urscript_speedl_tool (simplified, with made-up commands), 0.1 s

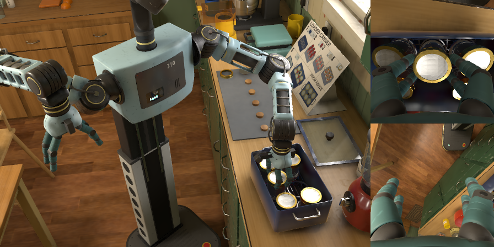R -340 672 711, 0 100 0, 77 0 64, 112, tips 19 -66 131, 19 66 131, -19 66 131, -19 -66 131. L 247 1047 911, 0 100 -1, -18 1 98, 56, tips 20 36 130, 19 -37 131, -19 -36 130, -19 34 131. Base. Camera 2081, -5 65 76, 100 8 0

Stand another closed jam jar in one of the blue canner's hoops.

right: speedl(in_tool([0.003, -0.001, 0.000, 0.00, 0.00, 0.00]), a=5)
right: rq_move(0)
right: set_thumb([0.000, 0.000, 0.000])
right: set_index([0.000, 0.000, 0.000])
right: set_middle([0.000, 0.000, 0.000])
right: set_ring([0.000, 0.000, 0.000])
left: speedl(in_tool([-0.002, 0.000, 0.055, 0.00, 0.00, 0.00]), a=5)
left: rq_move(162)
left: set_thumb([0.000, 0.000, 0.000])
left: set_index([0.000, 0.000, 0.000])
left: set_middle([0.000, 0.000, 0.000])
left: set_ring([0.000, 0.000, 0.000])
set_base([0.000, 0.000, 0.00])
